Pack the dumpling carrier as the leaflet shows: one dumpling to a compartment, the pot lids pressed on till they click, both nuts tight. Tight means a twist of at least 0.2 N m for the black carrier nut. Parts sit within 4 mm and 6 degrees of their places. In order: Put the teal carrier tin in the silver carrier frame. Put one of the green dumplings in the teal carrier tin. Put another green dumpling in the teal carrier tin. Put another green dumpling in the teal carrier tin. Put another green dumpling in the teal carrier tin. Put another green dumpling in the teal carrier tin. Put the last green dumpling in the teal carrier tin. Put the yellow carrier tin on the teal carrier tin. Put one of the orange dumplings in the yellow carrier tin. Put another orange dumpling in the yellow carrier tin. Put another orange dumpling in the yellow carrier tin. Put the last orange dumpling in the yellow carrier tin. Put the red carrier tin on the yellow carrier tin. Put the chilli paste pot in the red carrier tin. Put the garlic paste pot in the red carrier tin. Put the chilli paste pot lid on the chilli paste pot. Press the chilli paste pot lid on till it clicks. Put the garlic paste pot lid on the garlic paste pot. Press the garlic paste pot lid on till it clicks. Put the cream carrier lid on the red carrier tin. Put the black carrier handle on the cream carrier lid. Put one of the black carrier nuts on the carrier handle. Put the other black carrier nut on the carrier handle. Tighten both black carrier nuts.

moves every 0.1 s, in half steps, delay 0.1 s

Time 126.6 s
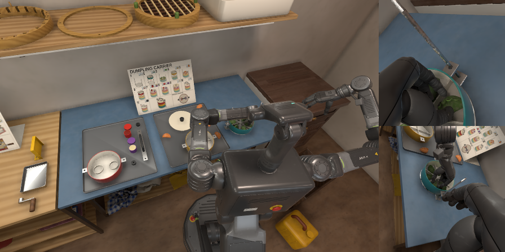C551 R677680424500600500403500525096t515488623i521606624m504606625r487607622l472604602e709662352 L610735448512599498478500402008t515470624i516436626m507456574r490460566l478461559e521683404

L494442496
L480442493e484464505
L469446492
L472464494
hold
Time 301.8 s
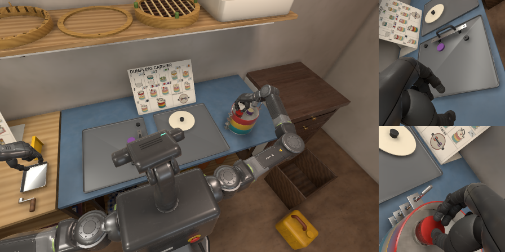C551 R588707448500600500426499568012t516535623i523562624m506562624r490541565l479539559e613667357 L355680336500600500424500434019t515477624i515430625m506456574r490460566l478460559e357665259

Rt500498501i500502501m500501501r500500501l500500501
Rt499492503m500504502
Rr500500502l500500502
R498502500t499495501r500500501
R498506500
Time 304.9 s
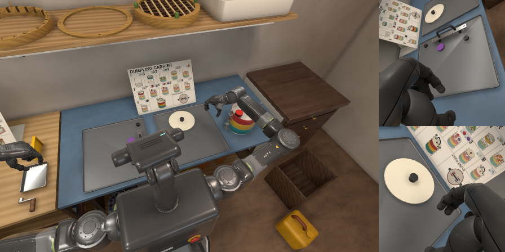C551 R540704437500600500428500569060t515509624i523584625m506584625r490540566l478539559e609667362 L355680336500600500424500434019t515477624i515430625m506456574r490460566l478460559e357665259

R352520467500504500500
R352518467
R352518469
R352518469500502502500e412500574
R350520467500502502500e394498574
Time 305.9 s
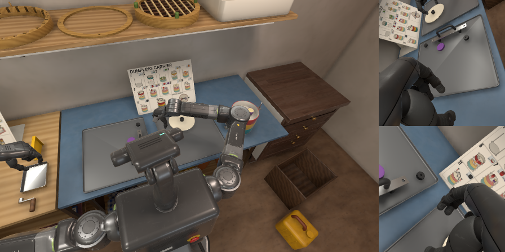C551 R466713422501600500431500572060t515509624i523584625m506584625r490540566l478539559e566668395 L354680336500600500424500434019t515477624i515430625m506456574r490460566l478460559e357665259

R354518467e358508516
R356518467e353510503
R378526473502502500500e374516495
R419544482e414524492
R463546491
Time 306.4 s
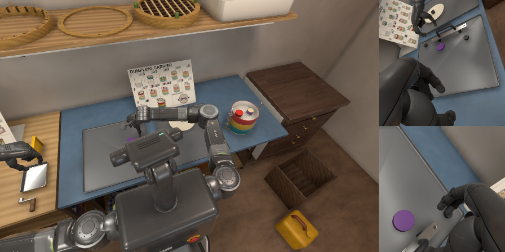C551 R432720414501600500432500573060t515509624i523584625m506584625r490540566l478539559e531670398 L354680336500600500425500434019t515477624i515430625m506456574r490460566l478460559e357665259

R490526497
hold
hold
hold
hold
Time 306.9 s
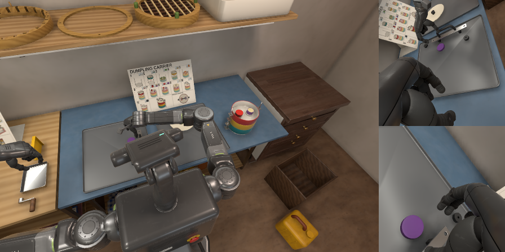C551 R429725413500600500432500573060t515509624i523584625m506584625r490540566l478539559e526673398 L355680336500600500424500434019t515477624i515430625m506456574r490460566l478460559e357665259

hold
R506498500
hold
hold
hold
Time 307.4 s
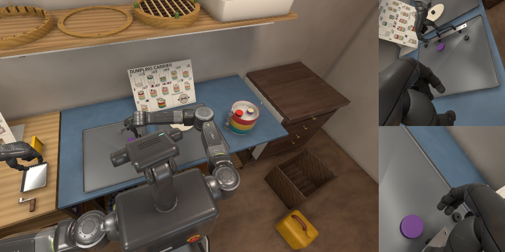C551 R430725414500600500432500573060t515509624i523584625m506584625r490540566l478539559e527674398 L354680336500600500424500434019t515477624i515430625m506456574r490460566l478460559e357665259

R490522493
R481548489
R477570486
R481570491
R488562493
R498546498e491522491
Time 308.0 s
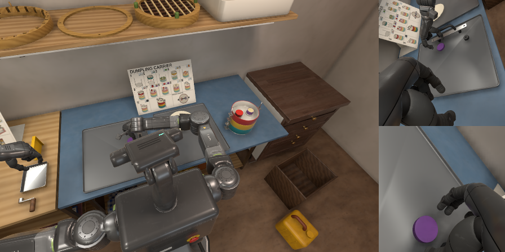C551 R425736412500600500432500573060t515509624i523584625m506584625r490540566l478539559e522680396 L354680336500600500425500434019t515477624i515430625m506456574r490460566l478460559e357665259

R502522500e496508496
R504506500e498500498
hold
hold
hold
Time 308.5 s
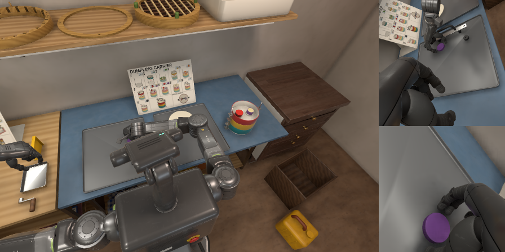C551 R425743411500600500432500573060t515509624i523584625m506584625r490540566l478539559e521683395 L354680336500600500424500434019t515477624i515430625m506456574r490460566l478460559e357665259

Rt500507500i500495500m500495500
hold
Rt500506500i500495500m500495500
Rt500504500i500495500m500495500
Rt500504500i500495500m500495500
Ri500495500m500495500
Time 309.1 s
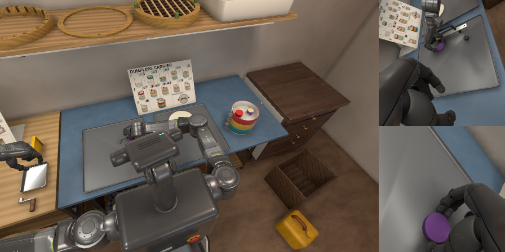C551 R425743411500600500432500573047t515516624i523578625m506578625r490540566l478539559e521683395 L354680336500600500424500434019t515477624i515430625m506456574r490460566l478460559e357665259

Rt500499500i500499500m500495500
Rt500501500m500499500
Rt501507499i500497499m500498499r500500499
Rt501514498i500494499m500496498r500500497l501500497
Rt501515498i499493499m500494498
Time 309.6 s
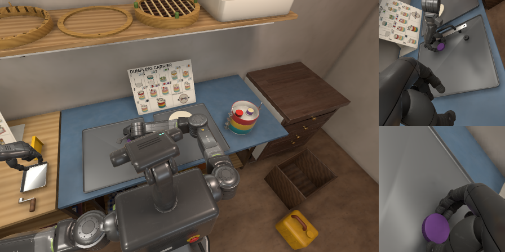C551 R425743411500600500432500573043t515517624i524575625m506574626r490540566l478539559e521683395 L354680336500600500424500434019t515477624i515430625m506456574r490460566l478460559e357665259

Ri499493499r500500497
Rt501514498i499492499m500493499r500500497l501500498
Rl501500498
Rr500500497l500500498
Rm500493498r500500497l500500498
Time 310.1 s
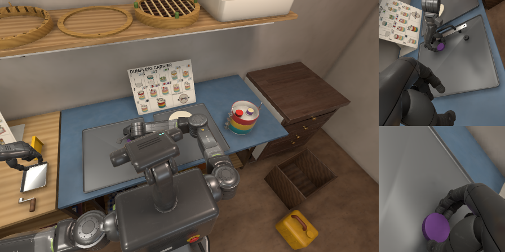C551 R425743411500600500432500573040t515518624i524574625m506574625r491540561l480539555e521683395 L354680336500600500424500434019t515477624i515430625m506456574r490460566l478460559e357665259

hold
R502494498r499501497l500501498
R502476498
R504448500
R510412503t500515498r500501499l500501499
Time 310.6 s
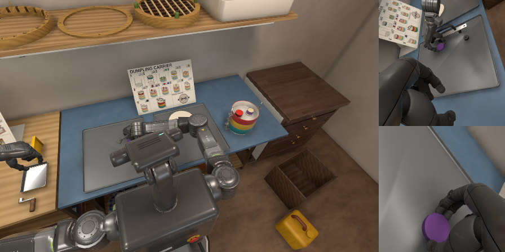C551 R425742411500600500432500573040t515518624i524574625m506573625r490541557l479540552e521683395 L354680336500600500424500434019t515477624i515430625m506456574r490460566l478460559e357665259

R524388504e521440514
R555384510500502500500e551436518
R591400519500504500500r500502499l500501499e583444516
R620426527e609462512
R634448530498504500500e624476503
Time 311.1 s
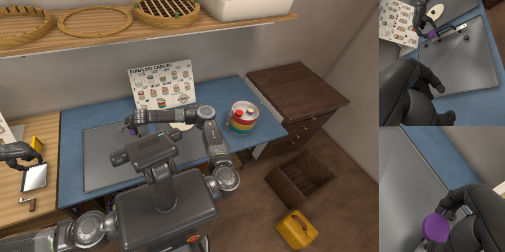C551 R434718414500600501433499574040t515518625i524574625m506573625r490542556l478541551e531670398 L354680336500600500425500434019t515477624i515430625m506456574r490460566l478460559e357665259

R640468530e629486493
R640468530498504500500e626486483
R642470530500504500500e630488471
R640470530500504500500
R642468532500504500500
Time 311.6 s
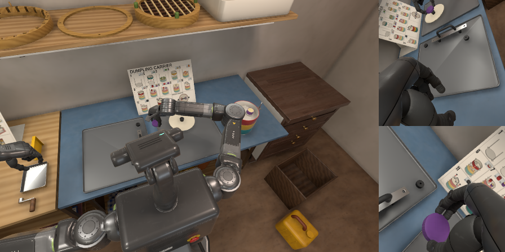C551 R467709421499600501435499576040t515518625i524574625m506573625r490543556l478542551e563666396 L354680336500600500424500434019t515477624i515430625m506456574r490460566l478460559e357665259

R642470530498504498500
R642468532498504498500
R642466532
R642468532500504500500e587492432
R642468530500504500500
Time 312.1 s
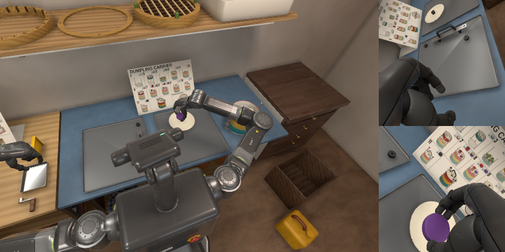C551 R501701429500600500438500578040t515518625i524574625m506573625r490543556l478542551e590665383 L354680336500600500424500434019t515477624i515430625m506456574r490460566l478460559e357665259

R642468530500506500500
R640468532
R638470532500504500500
R638470532500504500500
R638470532
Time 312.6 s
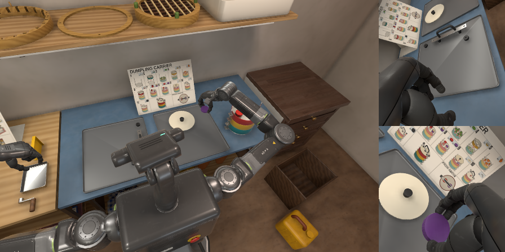C551 R536693437500600501440499580040t515518625i524574625m506573625r490543556l478542551e606665367 L355680336500600500425500434019t515477624i515430625m506456574r490460566l478460559e357665259

R640468532500504498500
R640468532500504498500
R640468532500504498500
R636470532500504500500
R636470532500504500500
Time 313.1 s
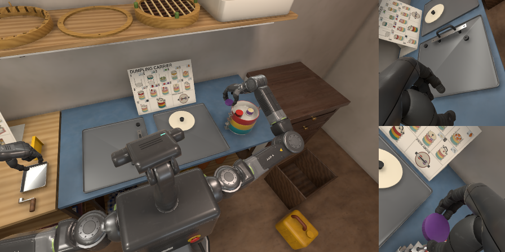C551 R570686445500600501443499582040t515518625i524574625m506573625r490543556l478542551e612665359 L355680336500600500425500434019t515477624i515430625m506456574r490460566l478460559e357665259

R640478532500504500500
R634492532500504498500e484486523 Le500502500
R607540524500504498500
R573580517
R539598509
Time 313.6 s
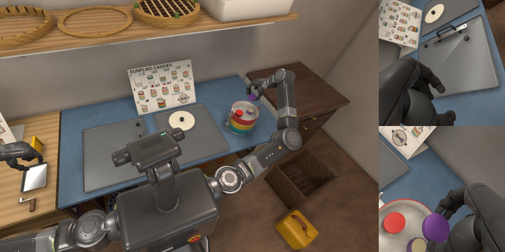C551 R602684453499600501446499584040t515518625i524574625m506573625r490543556l478542551e609663362 L355679336500600500425500434019t515477624i515430625m506456574r490460566l478460559e357665259

R516582505
R500548500t502515497
hold
hold
hold
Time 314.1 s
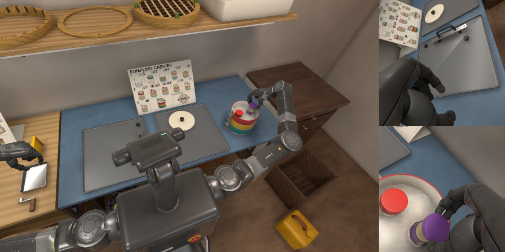C551 R607701454500600500446499584040t515518625i524574625m506573625r490543556l478542551e611666360 L355679336500600500425500434019t515477624i515430625m506456574r490460566l478460559e357665259

hold
hold
hold
R496498502
hold
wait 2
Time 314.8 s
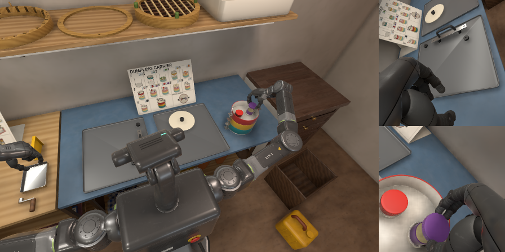C551 R607700454500600501446499584040t516518624i524574625m506573625r490543556l478542551e611666360 L355680336500600500424500434019t515477624i515430625m506456574r490460566l478460559e357665259

hold
R500502500
R500504500
R500508500
R500508500t500515497
R498510500
R498510500
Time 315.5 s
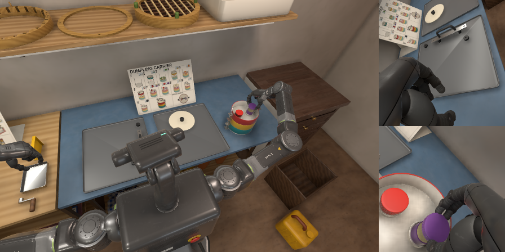C551 R607702454500600500446499584040t515518624i524574625m506573625r490543556l478542551e611666360 L355680336500600500424500434019t515477624i515430625m506456574r490460566l478460559e357665259

R498512500
R500512500
R500510500
R500510500
R500510500
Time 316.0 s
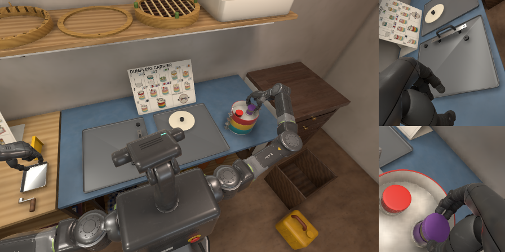C551 R607705454500600500446499584040t515518624i524574625m506573625r490543556l478542551e611667360 L355680336500600500424500434019t515477624i515430625m506456574r490460566l478460559e357665259

R498512498
R498510498
R500510500
R500510500
R500512500
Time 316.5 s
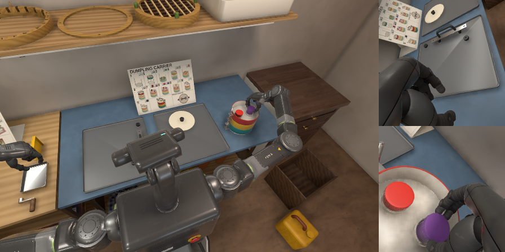C551 R607708454500600501446499584040t515518624i524574625m506573625r490543556l478542551e611667359 L355680336500600500424500434019t515477624i515430625m506456574r490460566l478460559e357665259

R500512500
R500498500
hold
hold
hold
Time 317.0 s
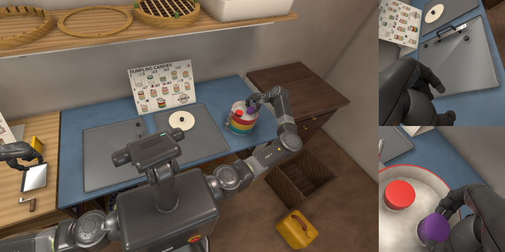C551 R607709454500600500446500584040t515519624i524574625m506574625r490543556l478542551e611667359 L355680336500600500424500434019t515477624i515430625m506456574r490460566l478460559e357665259

hold
hold
hold
hold
R498500500
hold
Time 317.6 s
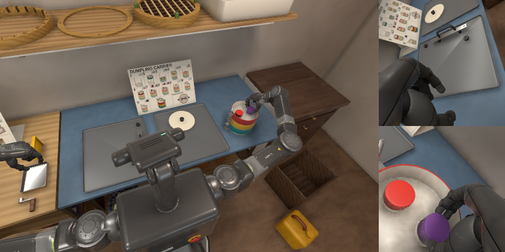C551 R607709454500600500446499584040t515519624i524574625m506574625r490543556l478542551e611667359 L355680336500600500424500434019t515477624i515430625m506456574r490460566l478460559e357665259

R498502500
R498500498
R498500498
R500502498
R502500500
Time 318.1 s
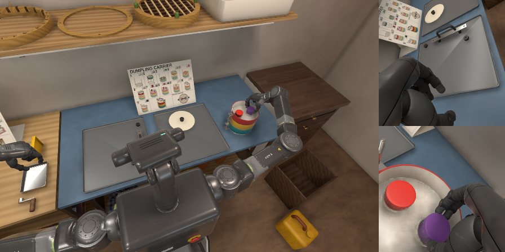C551 R606710454500600501446499584040t515519624i524574625m506574625r490543556l478542551e612667359 L355680336500600500424500434019t515477624i515430625m506456574r490460566l478460559e357665259

hold
R502500502
R500500502
R498500502
hold
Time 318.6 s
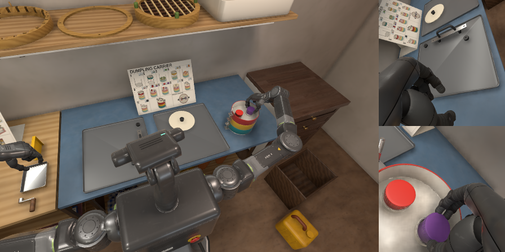C551 R607710454500600500446499584040t515519624i524574625m506574625r490543556l478542551e611667359 L355680336500600500424500434019t515477624i515430625m506456574r490460566l478460559e357665259

R496500500
hold
R500500498
R502500498
R504500498
hold
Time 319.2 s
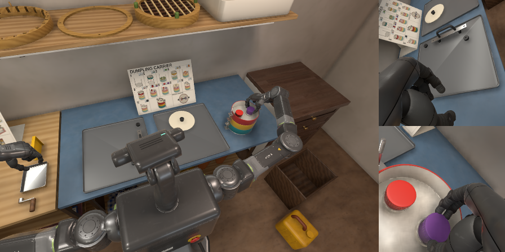C551 R606710454500600501446499584040t515519624i524574625m506574625r490543556l478542551e612667359 L355680336500600500424500434019t515477624i515430625m506456574r490460566l478460559e357665259

R502500502
R500500504
R496498504
R496498504
R496498502
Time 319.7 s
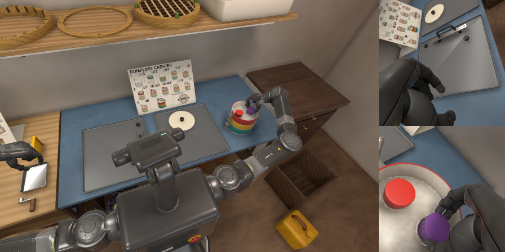C551 R607710454500600500446500584040t515519624i524574625m506574625r490543556l478542551e611668359 L355680336500600500424500434019t515477624i515430625m506456574r490460566l478460559e357665259

hold
hold
hold
hold
R500500498
R500502498
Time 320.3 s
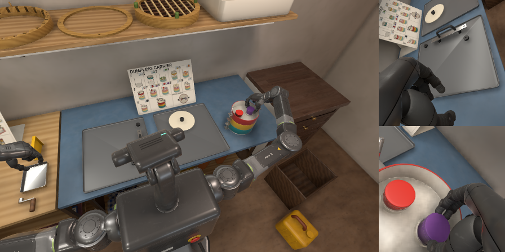C551 R606710454500600501446499584040t515519624i524574625m506574625r490543556l478542551e611668360 L355680336500600500424500434019t515477624i515430625m506456574r490460566l478460559e357665259

R500504498
hold
hold
hold
Rt501509499i499495499m500496499
Rt500502500i500499500m500499500
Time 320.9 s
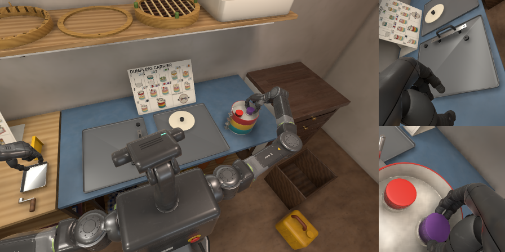C551 R607711454500600501446499584040t515519624i524574625m506574625r490543556l478542551e612668359 L355680336500600500424500434019t515477624i515430625m506456574r490460566l478460559e357665259

Rt500499500i500501500m500501500
Rt500499500i500502500m500501500
Rt500498500i500502500m500502500
Rt500498500i500502500m500503500
Rt500495500i500505500m500506500r500499502l500499501
